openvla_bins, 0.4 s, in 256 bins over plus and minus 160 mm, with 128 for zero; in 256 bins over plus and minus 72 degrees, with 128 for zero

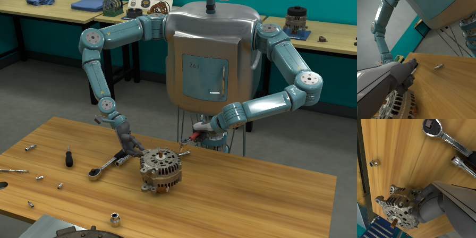R -130 114 1512, 75 30 -59, 2 88 48, 4, tips 18 37 123, 21 58 126, 2 54 124. L 75 105 1531, -19 86 48, 77 43 -47, 0, tips 54 -100 78, 23 -43 56, 5 -40 54. Base. Camera 958, -1 -87 -48

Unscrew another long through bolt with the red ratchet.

122 131 122 128 117 122 0 127 128 127 128 127 127 128 129 129 128 128 128 128 128 128 0 128 128 128 128 128 128 128 128 128 128 128 128
